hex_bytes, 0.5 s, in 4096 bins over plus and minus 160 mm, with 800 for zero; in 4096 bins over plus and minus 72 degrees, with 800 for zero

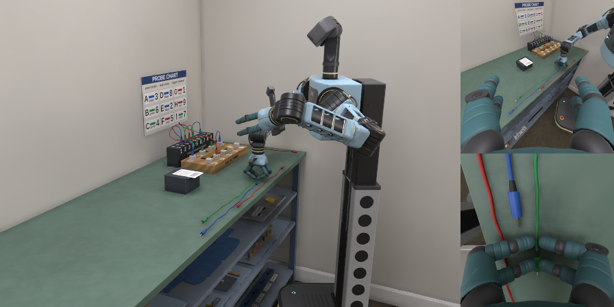R 128 689 1893, 0 100 0, -90 0 44, 4, tips 19 -10 108, 19 10 107, -19 9 107, -19 -10 107. L 92 293 1297, -31 40 86, 94 0 33, 112, tips 19 66 131, 19 -66 131, -19 -66 131, -19 66 131. Base. Camera 685, 0 28 96, 100 0 0

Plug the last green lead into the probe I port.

8007F781F800800800EE680080080080080080080080C8048007F480F8018047FE800800800000800800800800800800800800800800800800800800800
